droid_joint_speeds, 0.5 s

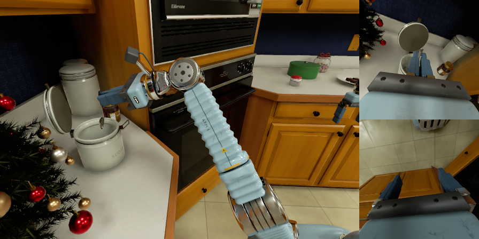R joints -22 10 2 67 -20 110 18, 425 -202 926, 0 0 -100, 0 100 0, 94. L joints -25 -22 -30 56 -88 73 -138, 166 732 1139, 15 94 -31, 98 -11 17, 8. Torso joints 245. Camera -270 540 1335, 86 0 -51, 0 -100 0

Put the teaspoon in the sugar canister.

[0.00, 0.00, 0.00, 0.00, 0.00, 0.00, 0.00, 0.00, -0.33, 0.09, -0.66, -0.14, 0.35, -0.06, -0.08, 1.00, 0.000]
